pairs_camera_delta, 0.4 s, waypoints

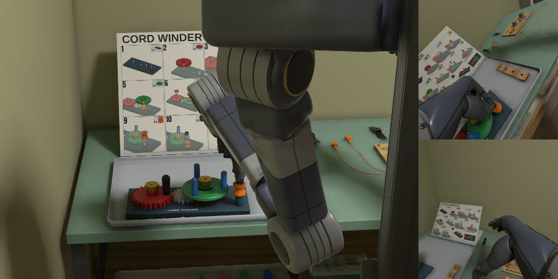R 367 -147 1360, -64 56 52, -2 -69 72, 96, tips 15 -12 123, 21 106 124, 4 106 125, -13 107 122, -28 104 102. L 62 66 1378, 2 91 42, -35 40 -85, 0, tips 15 -40 124, 16 -53 126, 6 -44 72, -10 -40 64, -21 -39 58. Base. Camera 1499, -1 -92 -40

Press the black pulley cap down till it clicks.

R: position x=+0 y=+0 z=+1 | L: position x=-2 y=+21 z=+5 rotation rx=-1.3 ry=-0.1 rz=+0.2 grip=+1 thumb thumb_x=+0 thumb_y=-6 thumb_z=-2 index index_x=+1 index_y=+8 index_z=-3 middle middle_x=+0 middle_y=+0 middle_z=-4 ring ring_x=+0 ring_y=+0 ring_z=-3 little little_x=+0 little_y=-1 little_z=-3 | base forward=+0 left=+0 turn_left=+0.0
